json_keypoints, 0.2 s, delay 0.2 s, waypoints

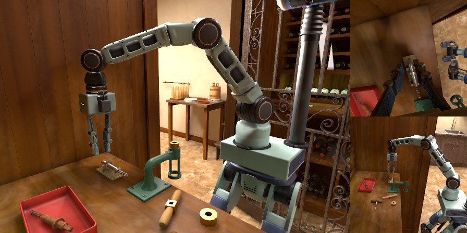R 539 -287 82, 1 -1 -100, -100 -6 -1, 28. Base. Camera 821 349 338, -69 -69 -23, -71 71 0
{"arm": {"points": [537.7, -286.2, 201.8, 562.9, -285.9, 82.0, 514.9, -288.8, 81.6]}, "base": [0.0, 0.0, 0.000]}

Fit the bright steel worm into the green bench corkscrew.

{"arm": {"points": [535.9, -288.2, 166.5, 561.2, -288.2, 46.7, 512.6, -291.2, 46.4]}, "base": [0.2, 0.2, 0.000]}
